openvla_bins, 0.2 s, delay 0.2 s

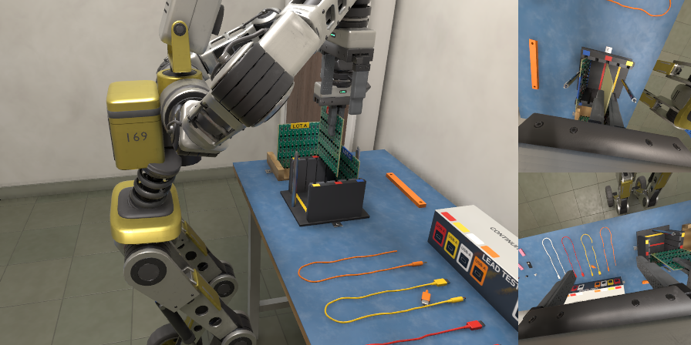R 144 -135 744, -2 89 45, -26 -44 86, 110. L 191 -107 1060, -2 89 45, -97 9 -22, 4. Base. Camera 617, 2 -89 -45

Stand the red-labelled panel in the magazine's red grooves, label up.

128 128 128 128 128 128 255 128 141 135 128 128 128 1 128 128 128
